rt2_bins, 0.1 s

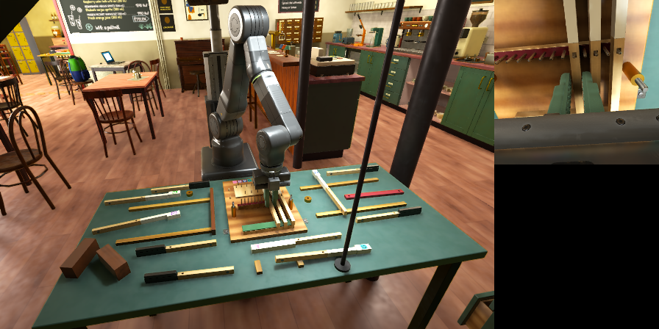R 475 102 799, 0 0 -100, 0 100 0, 13. Base. Camera 1131 -67 1323, -86 13 -49, 16 99 -3

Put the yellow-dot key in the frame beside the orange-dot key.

0 128 128 131 128 128 128 199 128 128 128
